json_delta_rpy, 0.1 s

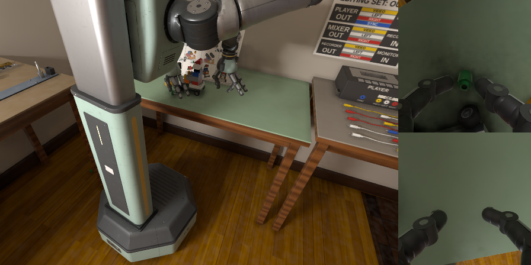R 381 -202 816, 0 0 -100, -1 -100 0, 36, tips 0 -28 145, 23 102 129, 0 26 147, -23 103 129. L 283 29 765, -1 -5 -100, 32 95 -5, 20, tips 0 19 145, 23 -103 129, 0 -19 146, -23 -100 131. Base. Camera -510 -574 1299, 68 37 -63, 52 -85 7

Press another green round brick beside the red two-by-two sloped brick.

{"right": {"grip": 0.29}, "left": {"grip": 0.10, "thumb": {"thumb_x": 0.0, "thumb_y": -1.4, "thumb_z": 0.0}, "middle": {"middle_x": 0.0, "middle_y": 1.1, "middle_z": 0.0}}}
